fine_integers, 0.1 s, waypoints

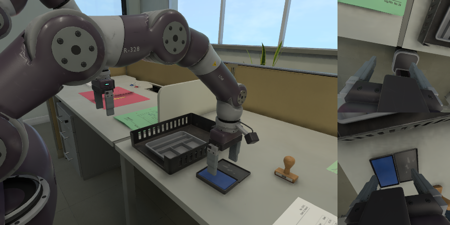R 584 -192 803, 3 4 -100, 100 1 3, 94. L 407 262 896, 0 0 -100, 0 -100 0, 94. Camera 101 -525 1178, 59 73 -35, 78 -63 0
58421,-19236,80278,-22072,-22259,-680,9399,40689,26177,89631,31376,-9,-19,9400

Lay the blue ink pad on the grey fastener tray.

57272,-19253,80124,-22073,-22265,-673,9400,40680,26214,89623,31424,-1,-16,9400
